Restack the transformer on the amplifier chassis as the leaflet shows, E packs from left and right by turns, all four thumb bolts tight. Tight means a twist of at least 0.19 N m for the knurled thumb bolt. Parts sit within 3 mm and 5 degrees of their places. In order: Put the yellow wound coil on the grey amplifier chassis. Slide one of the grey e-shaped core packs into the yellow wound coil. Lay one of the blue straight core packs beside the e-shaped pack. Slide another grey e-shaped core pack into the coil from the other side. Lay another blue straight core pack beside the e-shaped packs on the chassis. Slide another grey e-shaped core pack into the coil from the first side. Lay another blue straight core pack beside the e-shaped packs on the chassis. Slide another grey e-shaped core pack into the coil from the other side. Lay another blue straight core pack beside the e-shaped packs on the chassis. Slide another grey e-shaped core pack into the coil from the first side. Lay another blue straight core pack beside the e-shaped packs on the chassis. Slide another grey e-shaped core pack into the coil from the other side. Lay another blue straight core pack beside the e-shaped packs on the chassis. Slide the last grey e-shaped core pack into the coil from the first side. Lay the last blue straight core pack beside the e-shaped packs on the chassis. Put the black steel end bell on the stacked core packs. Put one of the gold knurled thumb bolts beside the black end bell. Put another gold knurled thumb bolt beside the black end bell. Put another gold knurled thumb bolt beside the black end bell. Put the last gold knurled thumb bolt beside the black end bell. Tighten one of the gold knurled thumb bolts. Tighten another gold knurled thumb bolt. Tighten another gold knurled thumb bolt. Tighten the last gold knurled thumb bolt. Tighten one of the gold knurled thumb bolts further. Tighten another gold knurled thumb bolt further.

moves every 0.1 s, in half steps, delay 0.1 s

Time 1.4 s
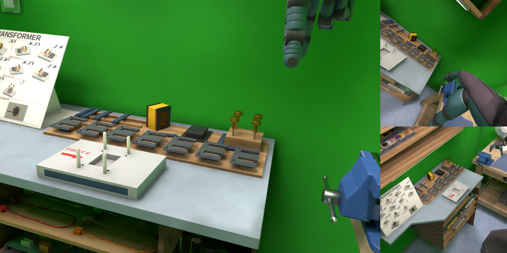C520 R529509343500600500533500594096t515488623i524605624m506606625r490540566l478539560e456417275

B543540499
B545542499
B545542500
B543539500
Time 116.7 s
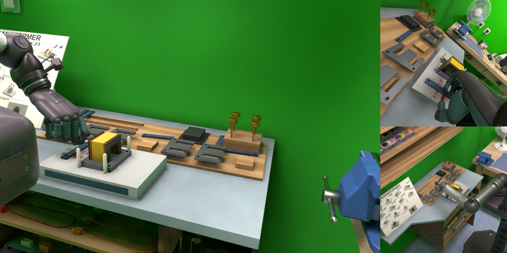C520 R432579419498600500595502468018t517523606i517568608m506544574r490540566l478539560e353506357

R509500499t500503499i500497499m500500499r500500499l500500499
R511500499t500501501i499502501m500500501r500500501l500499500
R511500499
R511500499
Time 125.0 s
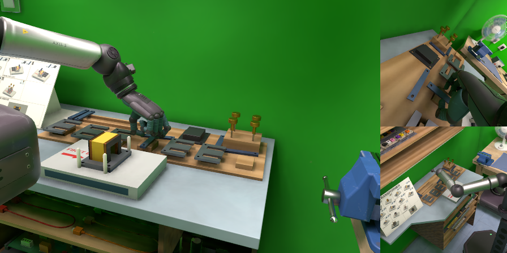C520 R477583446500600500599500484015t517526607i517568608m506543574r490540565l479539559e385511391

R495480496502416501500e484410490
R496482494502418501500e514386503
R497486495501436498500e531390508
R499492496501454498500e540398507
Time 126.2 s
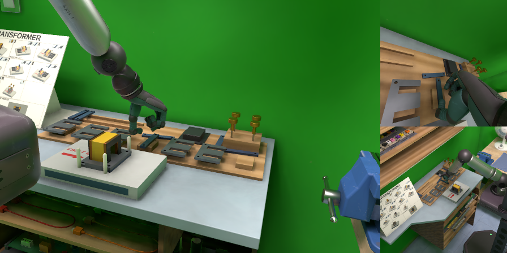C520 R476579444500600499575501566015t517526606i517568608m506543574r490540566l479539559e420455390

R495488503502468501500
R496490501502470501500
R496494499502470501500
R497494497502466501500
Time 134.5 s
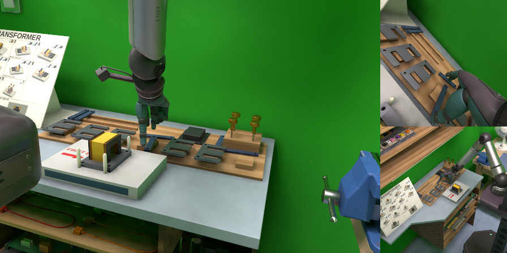C520 R476578441500600500502500600096t515496625i523618618m504613625r490540566l479539559e484452366

R499520497
R499516497500500500500
Rt501500499
Rt501498499
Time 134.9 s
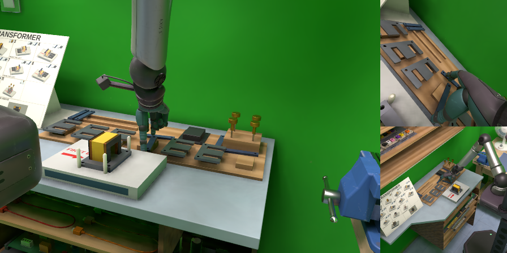C520 R476583441500600500501500600096t514497625i523618618m504613625r490540566l479539559e487456366

Rt501496498
hold
Rt501496499
Rt501495500
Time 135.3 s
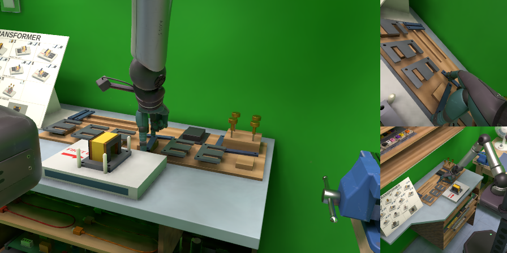C520 R476583441500600500501500600096t515497624i523618618m504613625r490540566l479539559e487457367

R501502496t501498501
R501502496500502500500t501501501
R501502496t501502500
R501500498t499502500
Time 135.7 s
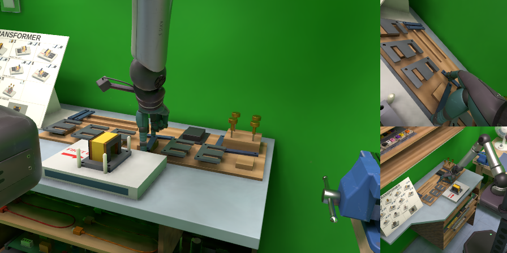C520 R476584441500600500501500600096t515497625i523618618m504613625r490540566l479539559e487457367

Rt499500500
Rt499499500
Rt500498500
Rt500507500m500492501
Rt500511500m500489502
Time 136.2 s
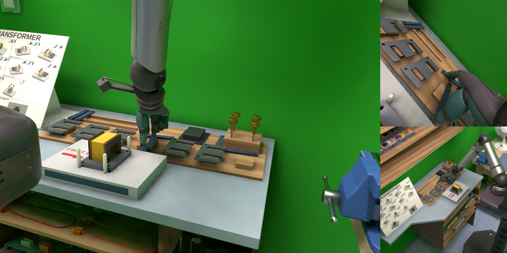C520 R476584441500600500502500600096t515497625i523618618m504613625r490540566l479539559e487457367

Rt500511500m500489502
Rt500511499m500487502
Rt499512499
Rt498514500
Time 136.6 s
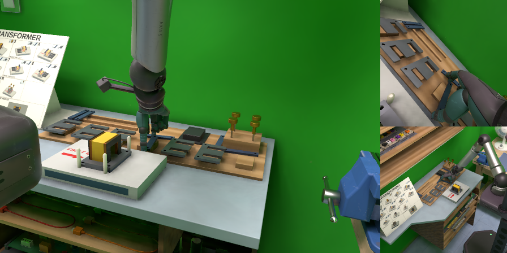C520 R476584441500600500502500600095t516503624i523618618m503608625r490540566l479539559e487457367

Rt496513501
Rt496511502
Rt498512502
hold
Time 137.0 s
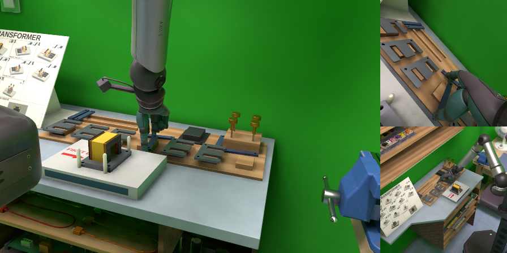C520 R476584441500600500502500600096t513503625i523618618m503609625r490540566l479539559e487457367

hold
R499482497
R497460495
R489432490499502496500
R473412480498504493500
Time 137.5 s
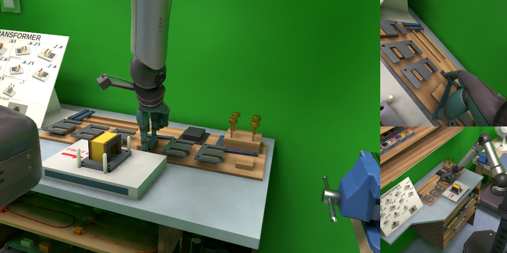C520 R476581441500600500502500600096t513503626i523618618m503609625r490540566l479539559e486455366

R445410463496508486500
R422418444494512479500e330392498
R403442430494514473500e311412504
R395466424494516468500e318438502
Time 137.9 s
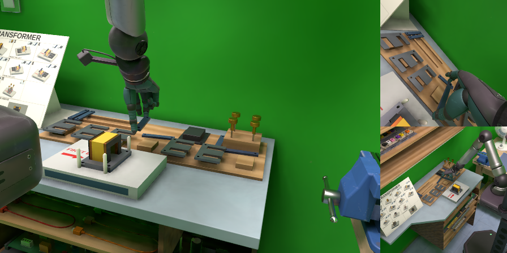C520 R468566435507600498506501600096t513503626i523618618m503609625r490540566l479539559e467438364

R391494417492516466500e332468509
R390514414492518466500e347492516
R406538422493516470500
R431562441493512477500
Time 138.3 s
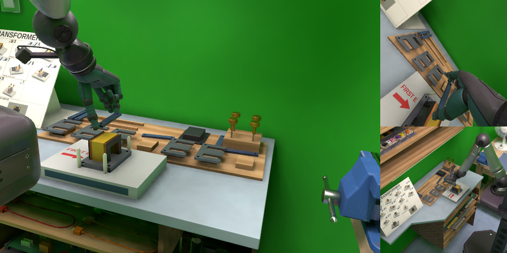C520 R449563421525597493517502599096t513503626i523618618m503609625r490540566l479539559e437429365

R462570464494506485500
R481562481
R494538492
R497518495500500500500
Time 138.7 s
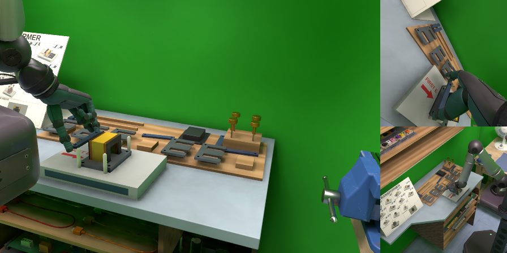C520 R440574414535593489522503597096t513503626i523618618m503609625r490540566l479539559e426437375

hold
hold
hold
R508506496
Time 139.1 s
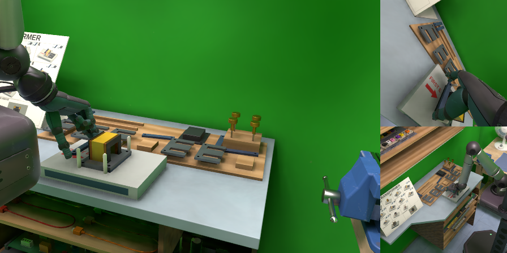C520 R440576413535593489522504597096t513503626i523618618m503609625r490540566l479539559e425439378

R515514494
R516518495501502498500
R514516496
R510512495
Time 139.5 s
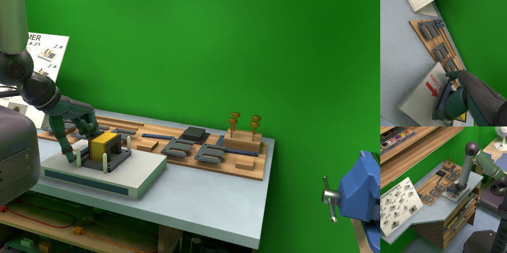C520 R442579413536593488523503597096t513503626i523618618m503609625r490540566l479539559e426441380

R508506494
R506502496
hold
hold
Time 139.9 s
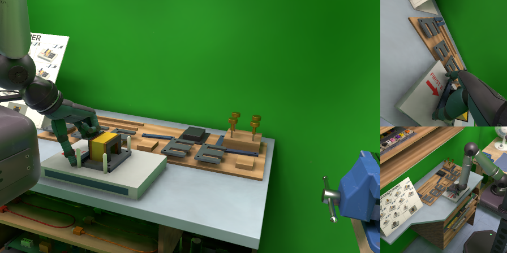C520 R443580413536593488523503597096t513503626i523618618m503609625r490540566l479539559e427443381

hold
Rt504491499i500502499m500511497
Rt506487498m500513496
Rt507485497m500513496
Rt501492498
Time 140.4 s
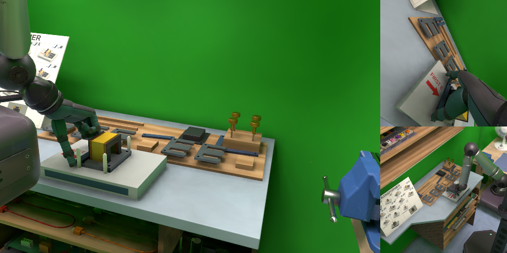C520 R443580413536593488523503597096t516497625i523620618m503616624r490540566l479539559e427443381

Rt497497499m501499501
Rm501497502
hold
Rt499499500m500498501
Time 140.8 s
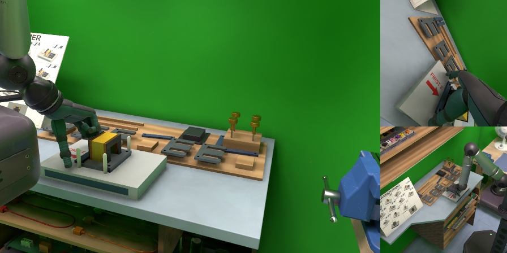C520 R443580413536593488523503597096t516489623i523620617m504620623r490540566l479539559e427443381

Rm500499500
hold
hold
R494498500503498509500
R489496503505494516500
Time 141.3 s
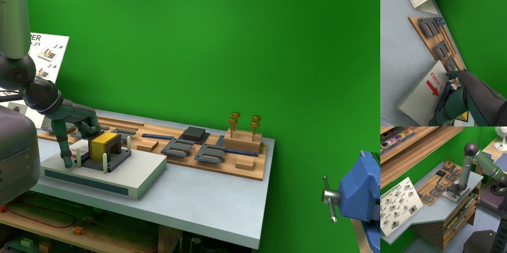C520 R443580413536593488523503597096t515488623i523620617m504618623r490540566l479539559e427443381

R489494501507492523500
R492494499507492523500
R497494497505496516500
R499496497
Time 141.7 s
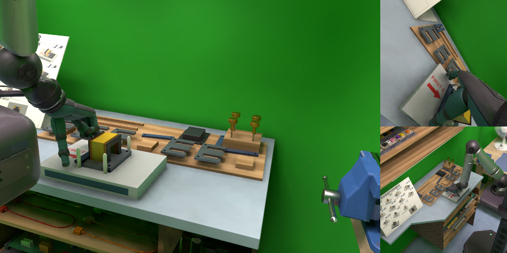C520 R441580413525596493519502598096t515488623i523620617m504618623r490540566l479539559e434441380

hold
hold
hold
Rt500506501m500492501
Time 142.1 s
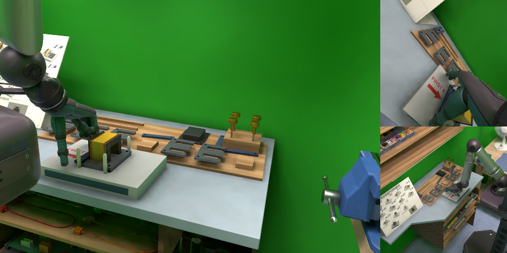C520 R440580413522597494518502598096t515488623i523620617m504618623r490540566l479539559e436441379

Rt498512502m500486503
Rt498516502m500487503
Rt500518500m500489501
Rt501516499m500493500
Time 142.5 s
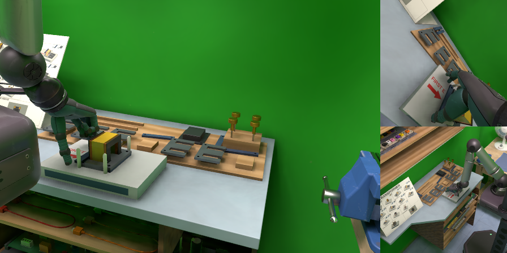C520 R440580413522597494518502598096t514501625i523620617m504605626r490540566l479539559e436441379

Rt501510499m500495499
hold
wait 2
R506500496
R510500495
